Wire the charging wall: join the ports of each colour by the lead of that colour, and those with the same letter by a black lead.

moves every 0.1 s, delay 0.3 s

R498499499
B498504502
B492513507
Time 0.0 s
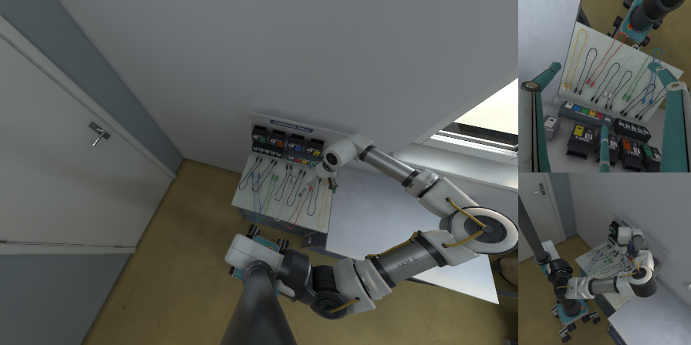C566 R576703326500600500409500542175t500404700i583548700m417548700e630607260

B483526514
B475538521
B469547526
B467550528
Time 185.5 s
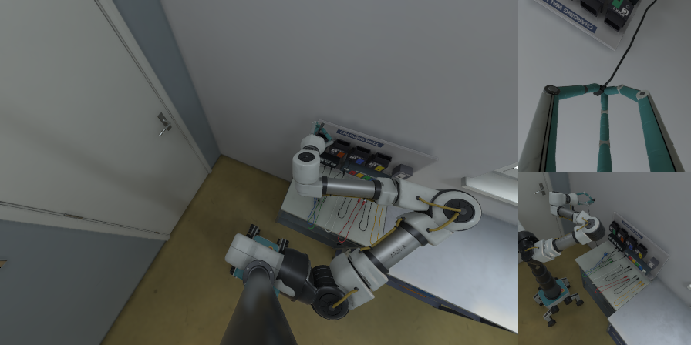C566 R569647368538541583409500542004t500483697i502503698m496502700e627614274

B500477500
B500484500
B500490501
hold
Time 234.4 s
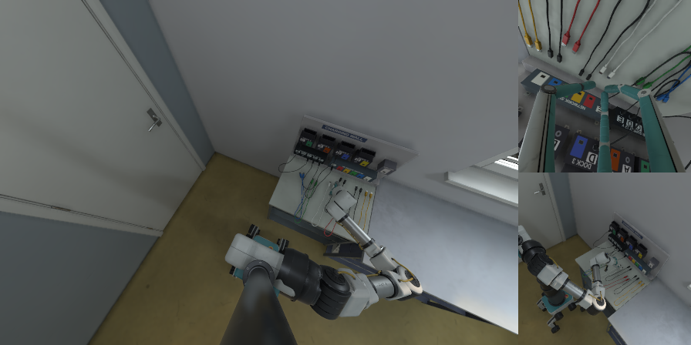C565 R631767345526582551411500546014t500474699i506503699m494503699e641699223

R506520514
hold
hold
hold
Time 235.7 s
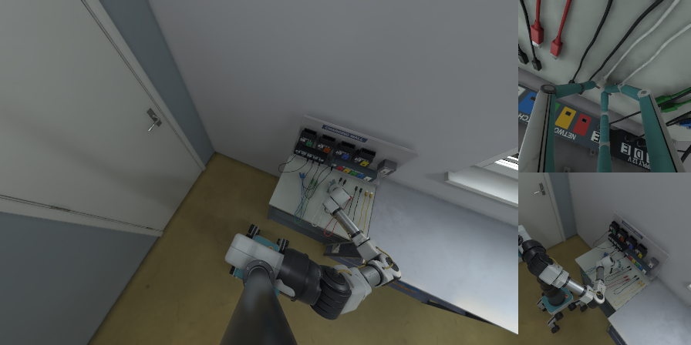C566 R637791356527582551411500546014t500474699i506503699m494503699e634710233

hold
Ri501501501
Ri502501502
hold
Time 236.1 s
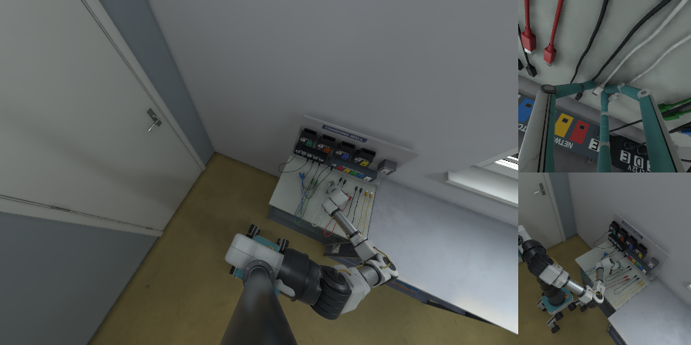C566 R637794356527582550412500547013t500474699i505503699m494503700e633711233

Rt500505500i497498500m504498500
hold
Rt500505500
Rt500501500i499499500m503499499
Rt500518494i478487488m525487487
Rt500535484i458476471m545475470
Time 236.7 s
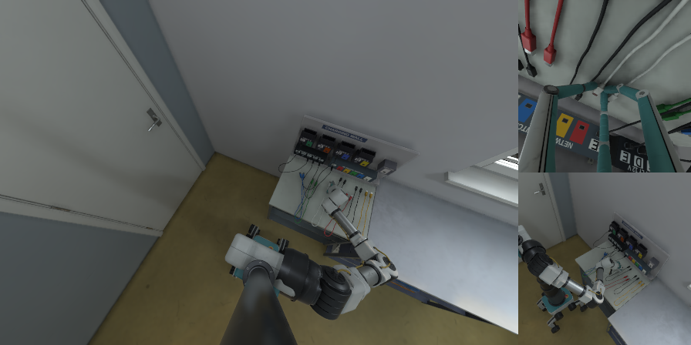C566 R637794356527582550412500547009t500478699i504502700m494502701e633711233

Rt500540481i451472463m551472462
Rt500531487i459476472m543476471
hold
hold
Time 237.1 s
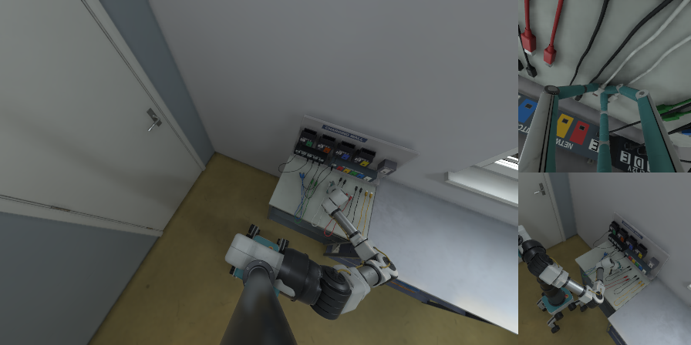C566 R637794356527582550412500547004t500483697i502502699m496502699e633711233

hold
R499491500
R499484500
R499480500
R498482500
R498488499
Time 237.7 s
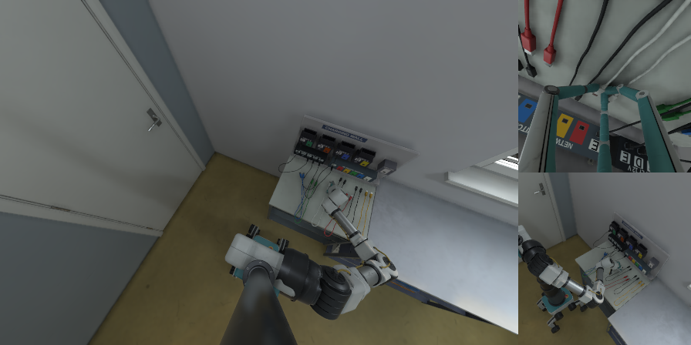C566 R637794356527582550412500547004t500483697i502502699m496502700e633711233

R499493499
hold
hold
R499498500
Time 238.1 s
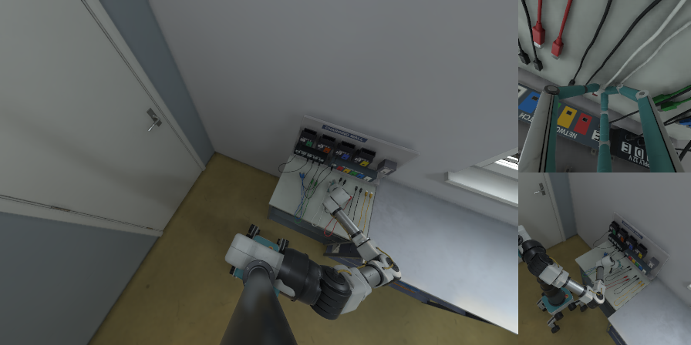C566 R637788356527582550412500547004t500483697i502502699m496502700e635709232

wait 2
R497488493501499500500
R498479486501498500500
R515476483501496500500
R536481485501495501500
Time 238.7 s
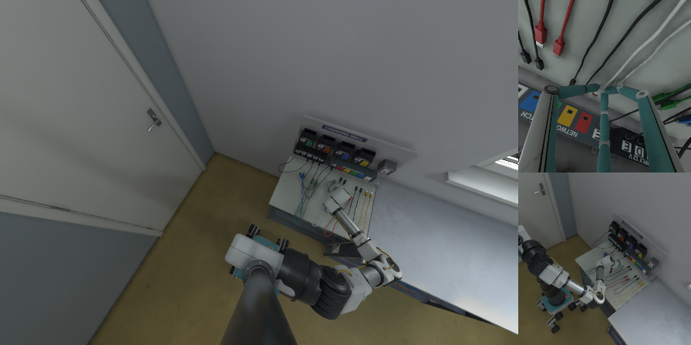C566 R637787356527582550412500547004t500483697i502502699m496502700e635709232

R556489490501494502500
R564494493502494502500
R568496494502494502500
R567496494502494501500
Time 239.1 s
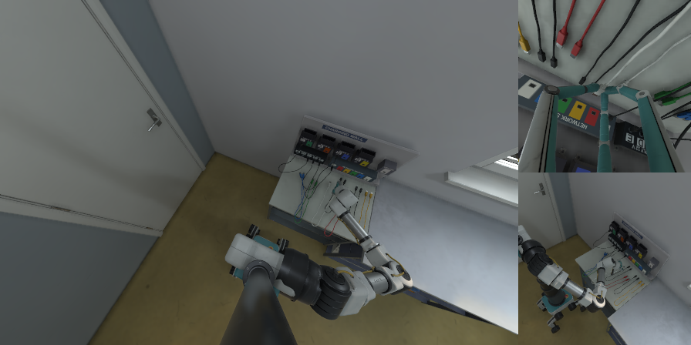C566 R643781351524582553410499543004t500483697i502502699m496502700e639703226

R566496495502494501500
R561497496501494501500
R550497497501495501500
R537496498
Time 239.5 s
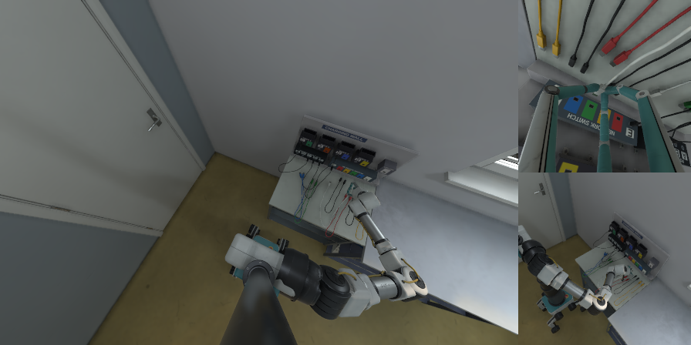C566 R669780349517581556407496535004t500483697i502502699m496502700e644693222

R520497498
hold
R500498499500500499500
R498498499
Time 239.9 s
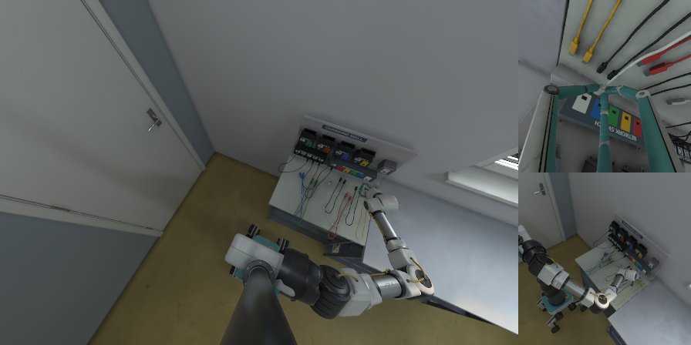C566 R683779349514580558405494531004t500483697i502502699m496502700e645689224

hold
hold
R503499509
R508499519499500500500e498502526
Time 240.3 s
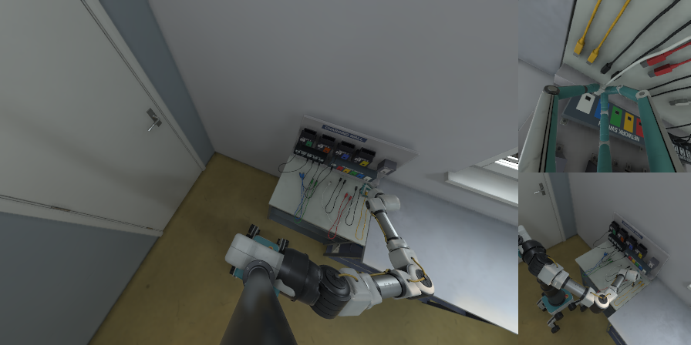C566 R684779349514580558405495531004t500483697i502502699m496502700e645689224

R509499524
R508498523
R506498516
R505497512
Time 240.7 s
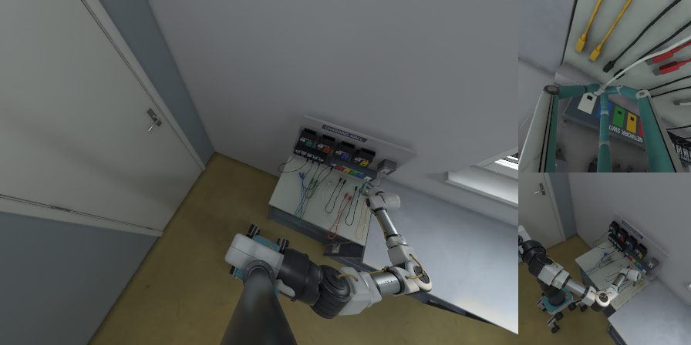C566 R686779353514581557405495531004t500483697i502502699m496502700e644690230

R502498507
hold
R499497501500500500500t500532487i457474470m545474469
Rt500536484i452471464m550472463
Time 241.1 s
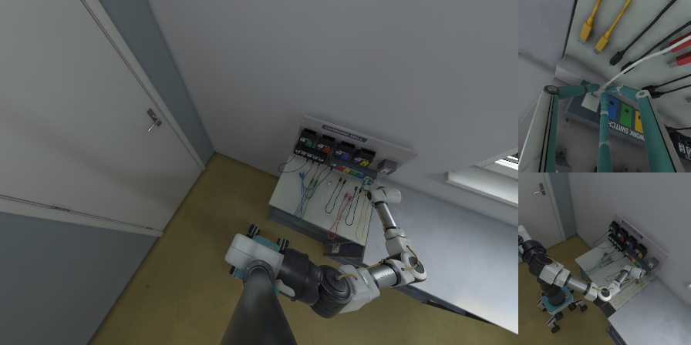C566 R688780358514581557405495531004t500483697i502503699m496502699e643690236

R498498501t500540481i448469459m554469458
R498498501t500542479i446468455m556468454
R499498501501500501500
R500498501502500504500i447467456
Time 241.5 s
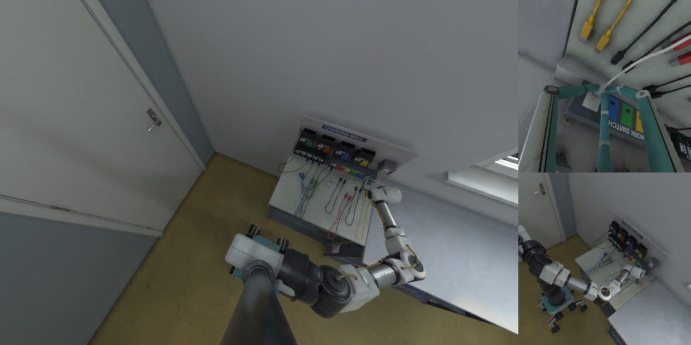C566 R689779358514581557405495531003t500484697i502503699m496502699e644690236

R501498501503500506500
R501497501504500508500t500541481
R500497501503500506500
R500497501502500504500
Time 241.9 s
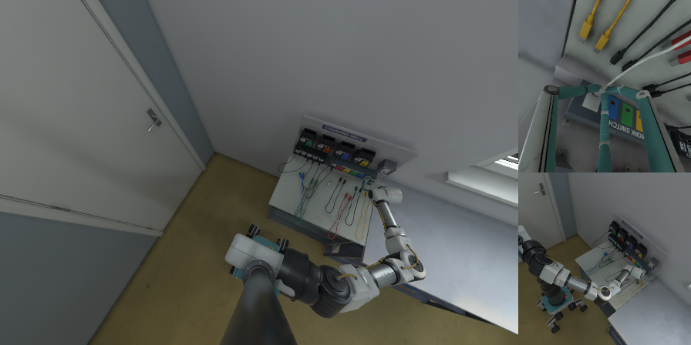C566 R689780358512581558405492531003t500485696i502503699m496503699e644690237

hold
hold
hold
R499497502
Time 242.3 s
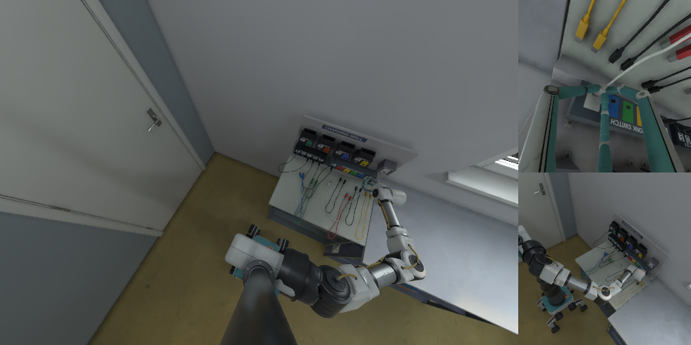C565 R689779359506580560406484530003t500485696i502503699m496503699e644690237

R500496504
R501496507
R502497508
R501497507
R501496506
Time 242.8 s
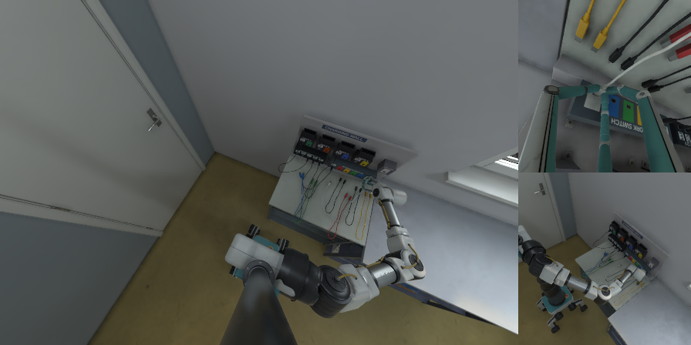C565 R689779359506580560406484530003t500485696i502503699m496503699e644690238

hold
hold
hold
R500496506
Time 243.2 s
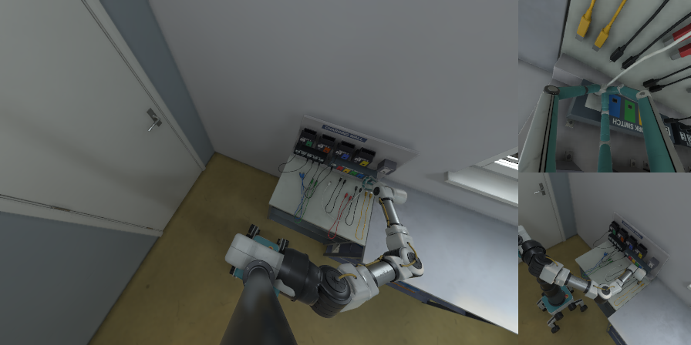C565 R690779360506580560406484531003t500485696i502504699m497503699e643690240

R501496508
R502496510
R502496511
hold
Rt500541480
R499496504
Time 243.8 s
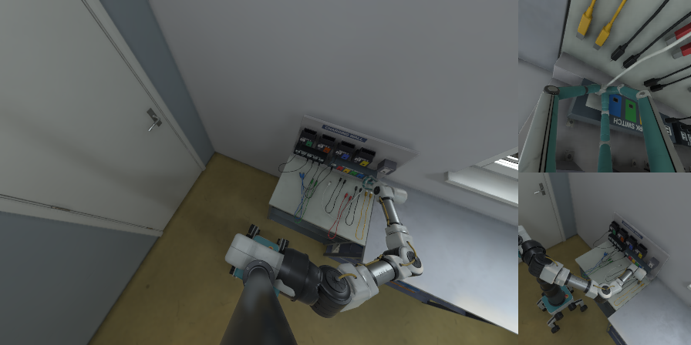C565 R690779361506580559406484531003t500485696i503504699m497503699e643690242

R497497501
R497497499
hold
hold
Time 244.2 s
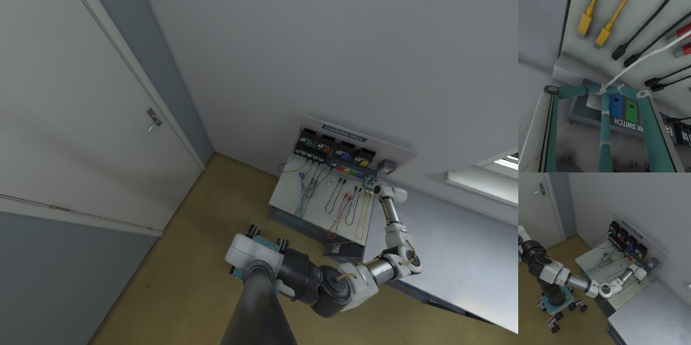C565 R690779361506580559406484531003t500485696i503504699m497504699e643691242

R497497500
hold
hold
Rt500511496i472482484m529482483
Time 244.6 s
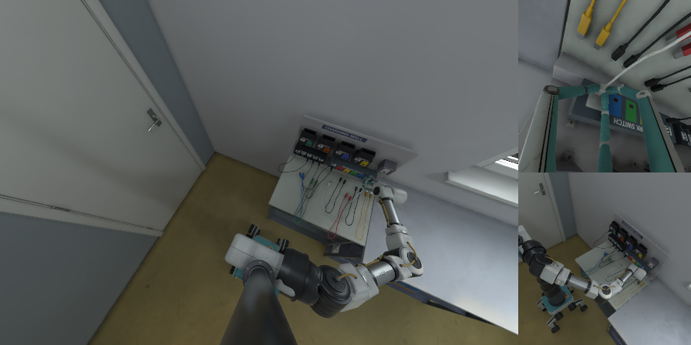C566 R690779360506580560406484530003t500485696i502503699m497503699e643690240

Rt500490500i503500501m498500500
Rt500488500
Rt500489500
Rt500497501
Rt500504502
Rt500506501i500498499
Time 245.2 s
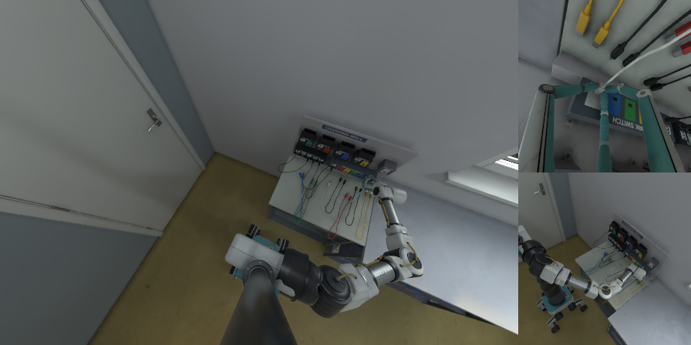C566 R689779361506579560406484530012t500476696i505503700m494503700e643690239

Rm502498499
Ri500497498
Rm502497499
Ri500496499m503497499
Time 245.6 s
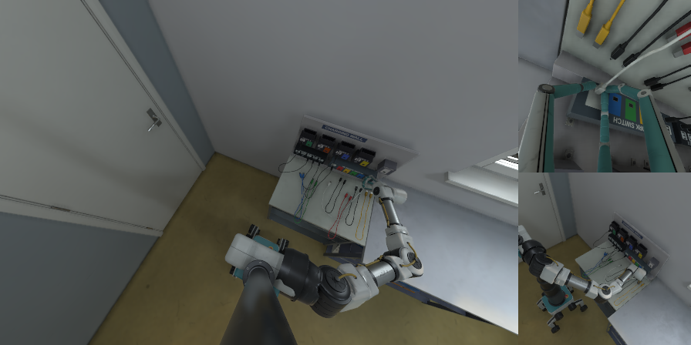C566 R690779361506579560406484530012t500476697i506504699m494504700e643690239

Ri499496500m503497499
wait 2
R496490495
R493481490
R490473482
R489473478t500501500i498503500m499502500
R490481483t500499501i499503500
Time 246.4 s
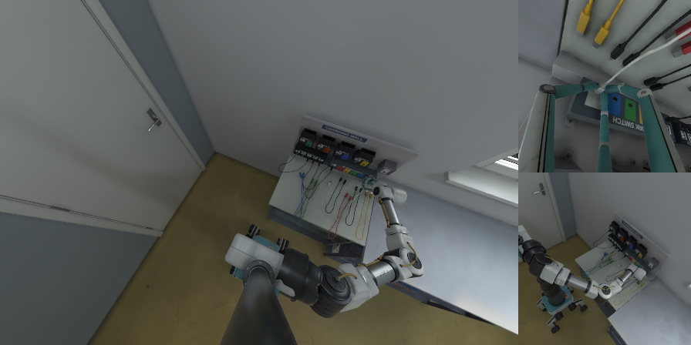C566 R689779360506579560406484530011t500477697i506502699m495502699e643690239

R493490491t500498502
Rt500497502
hold
hold
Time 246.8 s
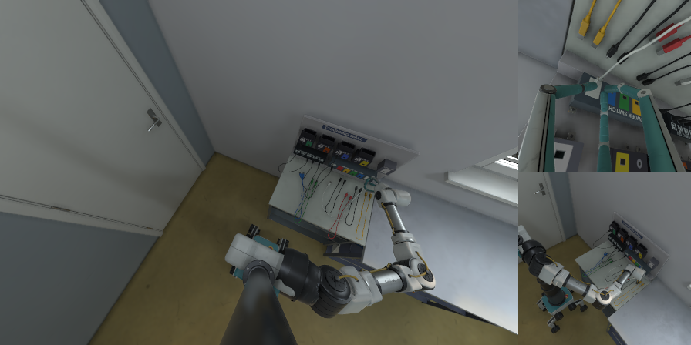C565 R687771355507579560406485531011t500477698i506503699m494503699e646686230

hold
hold
R486500500500501499500t500503500i501501500m499501500
R472502500499502498500t500505500
R454504501498504497500t500505500
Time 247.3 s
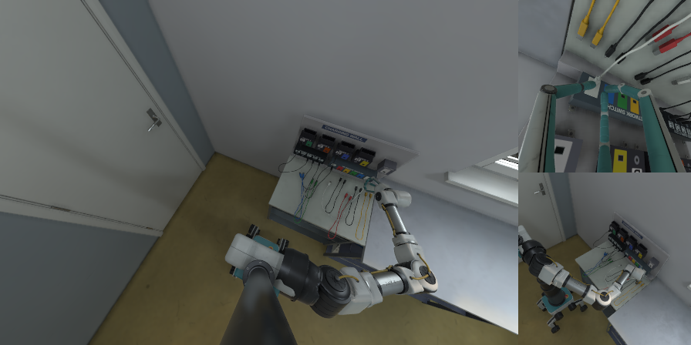C566 R686770354506580560406484530014t500474699i506503699m494503699e646685229

R443505501498505496500t500505500
R435506502498506496500t500505500
R432507502498506496500t500505500
R431507502498506496500t500505500e492519504
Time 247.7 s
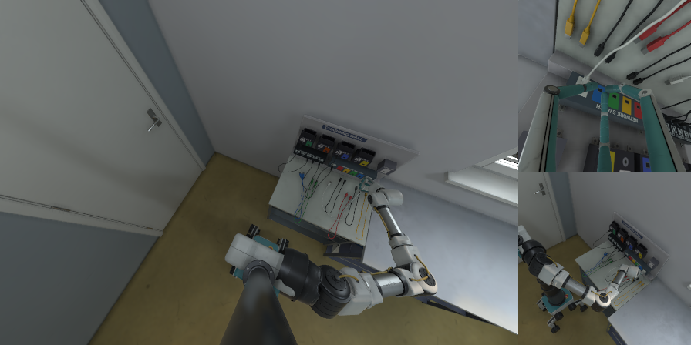C566 R674772354511581558407488534011t500480699i507504699m493504699e645687226

R431507502498505496500t500505500
R431508502498505496500t500505500
R433508503498505496500t500501500
R441514507497505496500t500506497i491494496m509495496
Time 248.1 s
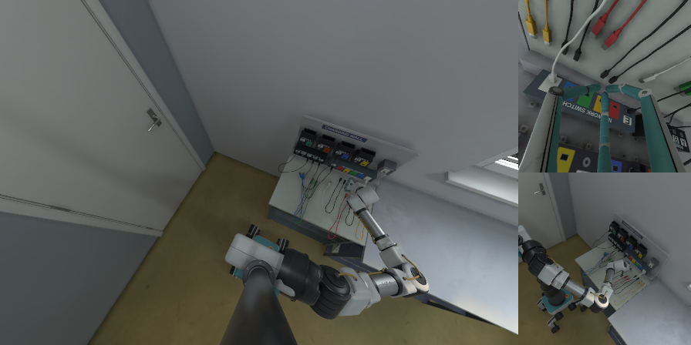C565 R654774355518581555409493540007t500486699i507504699m493504699e644692225

R452518511498505496500t500502500i501500500m500500501
R472522513t500505499i494497498m506497498
R489520513t500512495i483491492m517491492
R499512509t500499501i502501501m498501500
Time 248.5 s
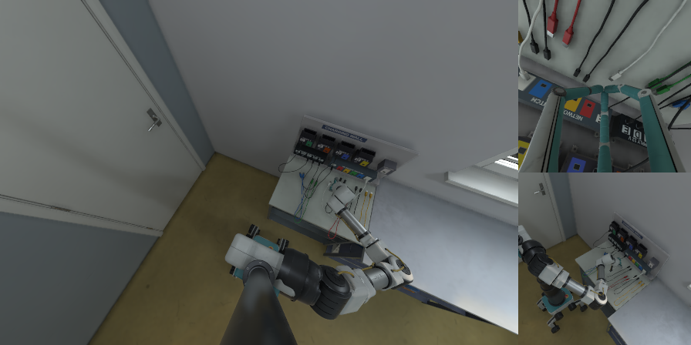C565 R634778356525582552411498546000t500492698i505502698m495502698e639701231

R500506504
hold
Ri501501500
hold
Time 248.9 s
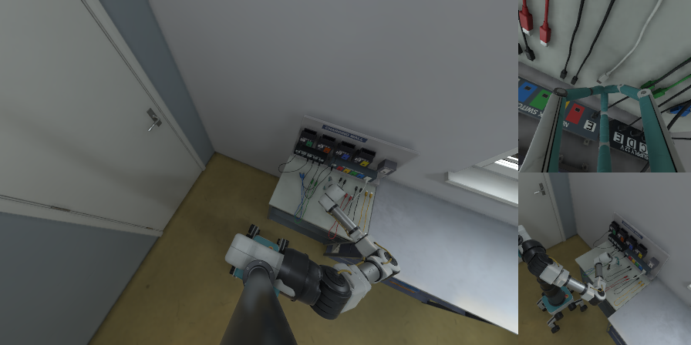C566 R630785360527582551412500548001t500492699i506503699m494503699e634708237

hold
Rt500484500i498499500m501500500
hold
Rt500487499
Rt500495500
Rt500498500
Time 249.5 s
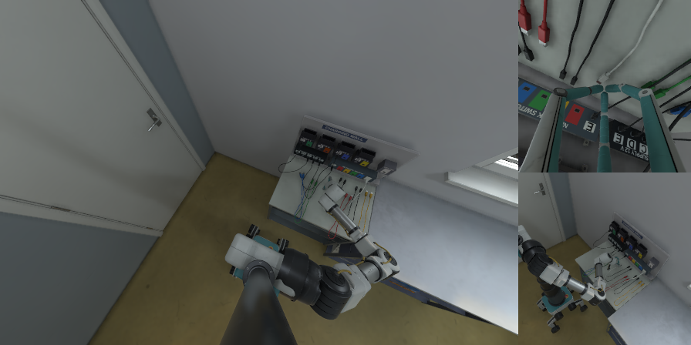C566 R630785360527582551412500548006t500487700i507504699m493504699e634708237

hold
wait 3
R499503501500505500500
R498508503500510500500
R498514504500512500500
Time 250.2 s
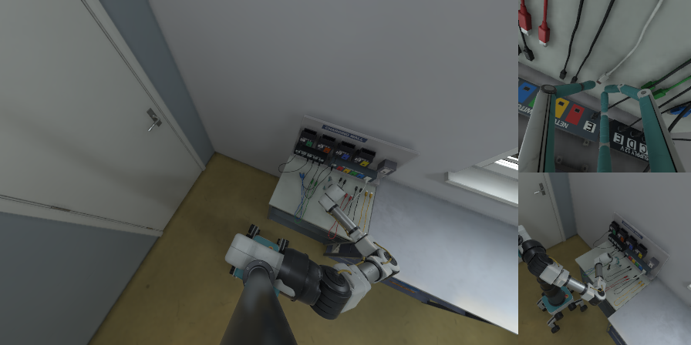C566 R630785360527582551412500548014t500473699i506503699m494504699e634708237

R498517504500511500500
R499517502500507500500
R499515501500504499500
R499509500
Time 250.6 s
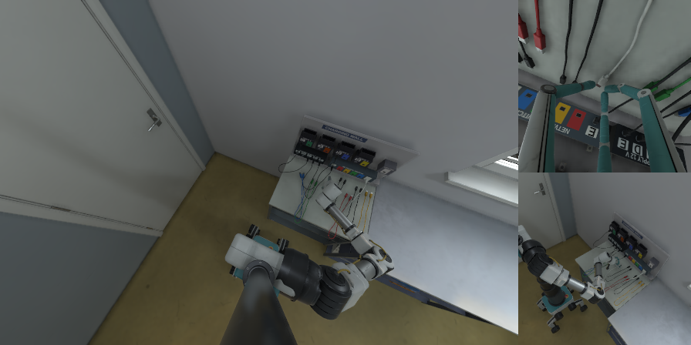C566 R630789361532582548417500556014t500473699i506503699m494504699e632711240

hold
R499500499500500500500
Ri500501500
hold
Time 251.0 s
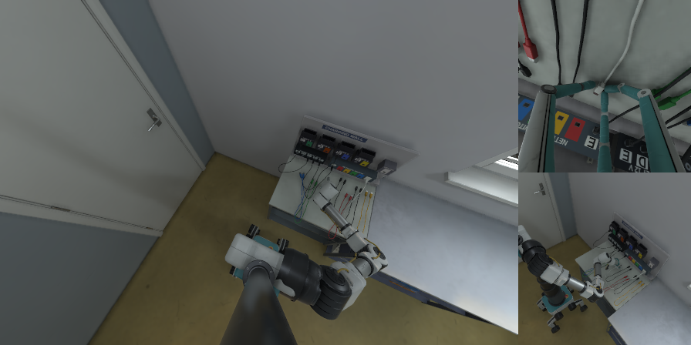C566 R630794361535582546420500560014t500473699i505503699m493504699e628715242

Ri502501501
Rt500505500i497498500m504498500
hold
R499499500t500505500m504498500
Rt500505500i498499500
Rt500509497i489494495m512494494
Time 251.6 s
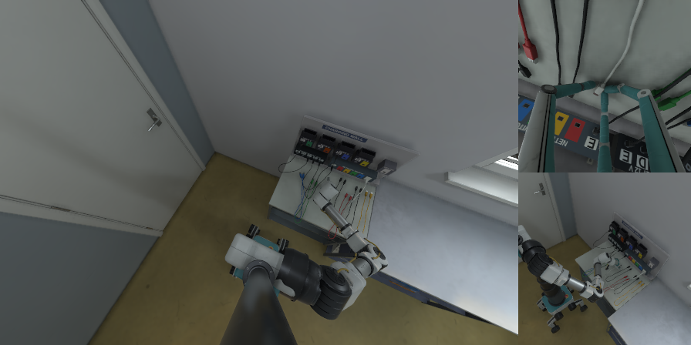C566 R630794361535582546420500560012t500475699i505503699m494503699e628715242

Rt500526490i467481481m534481480
Rt500541480i451471463m551471463
Rt500533486i458476472m542476472
Rt500531487i459476472
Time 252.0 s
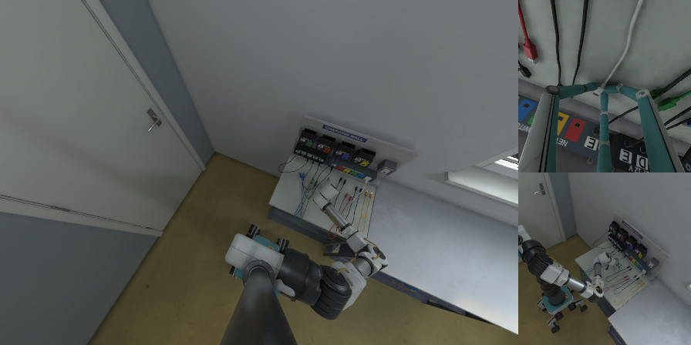C566 R630794361535582546420500560006t500480699i504502699m495502700e628715242

hold
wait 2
R499494500
R499487500
R499482500
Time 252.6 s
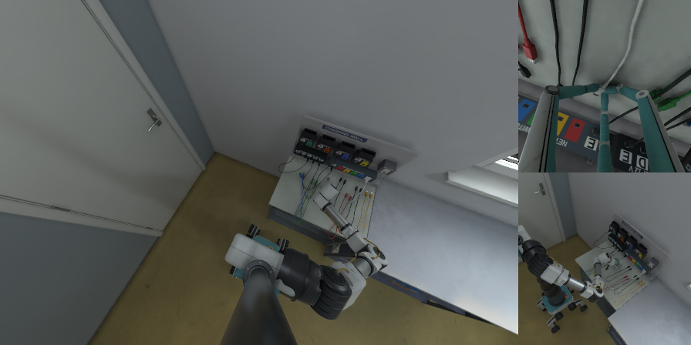C566 R630794361535582546420500560004t500483697i502503699m496502699e628715242

R499481499
R499485499
R499490499
hold
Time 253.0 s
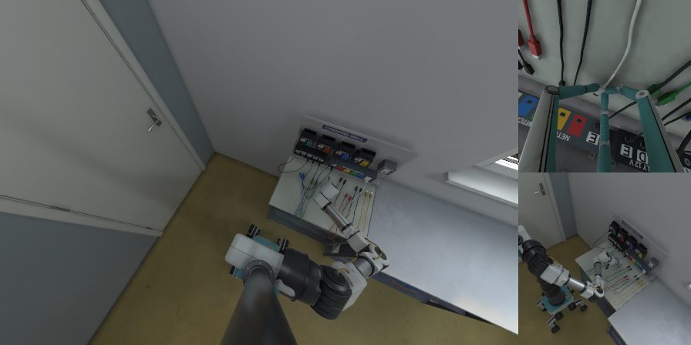C566 R630789361534582546420500560004t500483697i502503699m496502699e629714242

hold
hold
R495488493500499500500e508492494
R496477486500497500500
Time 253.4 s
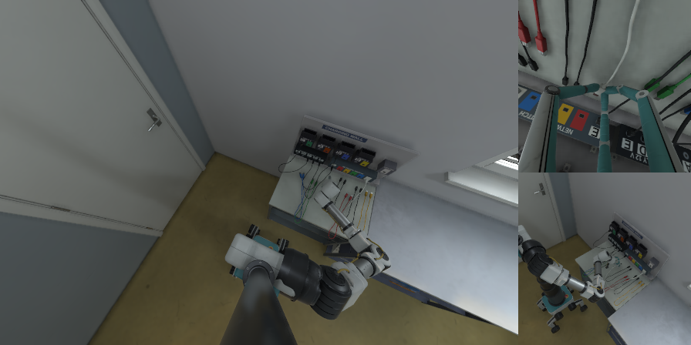C566 R630787361535582546420500560004t500483697i502503699m496502699e630713242

R510466482501494500500
R530462481501493501500
R547460484501492501500
R555461487501492501500
R558462488501492501500
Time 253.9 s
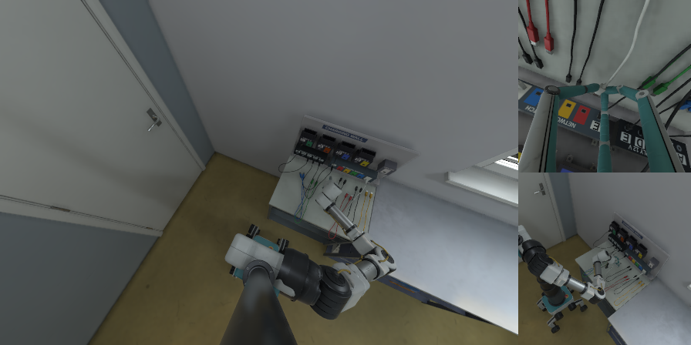C566 R630781358533582547418500558004t500483697i502503699m496502699e634709238

R558464488501492501500
R559463488501492501500
R559464489501492501500
R559463489501492501500
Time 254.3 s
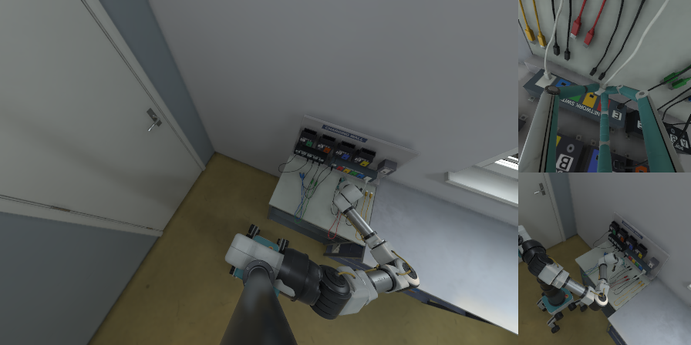C566 R650767353527581551413498549004t500483697i502503699m496502699e644693225

R559463489501492501500
R557464488501492501500
R554466489501493500500
R543472491501494500500
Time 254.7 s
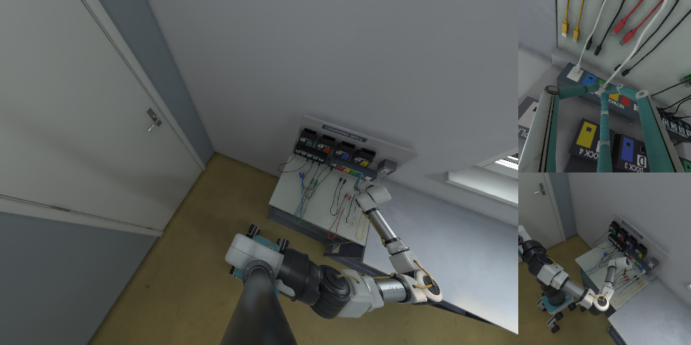C566 R670755349521581555408496540004t500483697i502503699m496502699e648681219

R532478493501496500500
R517487496
R507493498500499500500
hold
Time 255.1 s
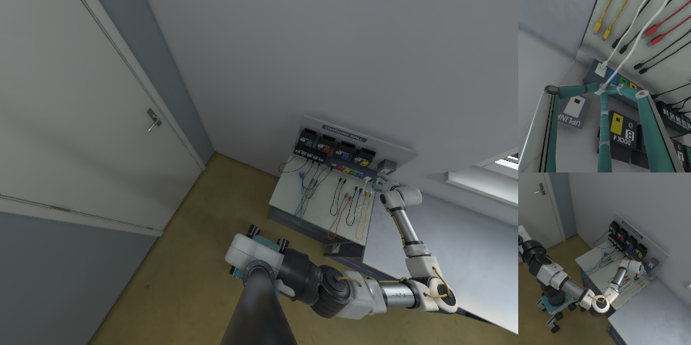C565 R686746347516581557406495533004t500483697i502503699m496502699e649676217

hold
hold
R502498511498502500500
R506498522496503500500
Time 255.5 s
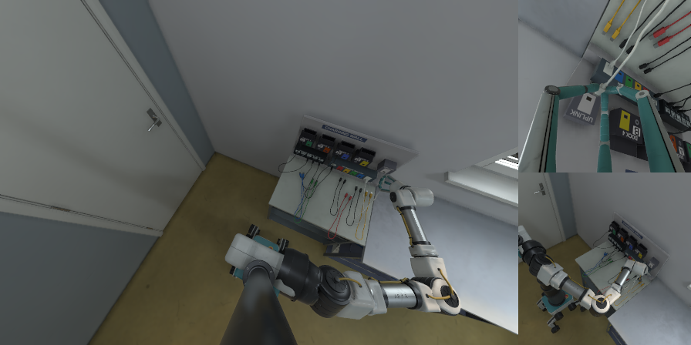C566 R690743346514581558405495531004t500483697i502503699m496502699e649675217

R507498528496503501500e499507541
R507498525496502500500
R505497517
R504497512
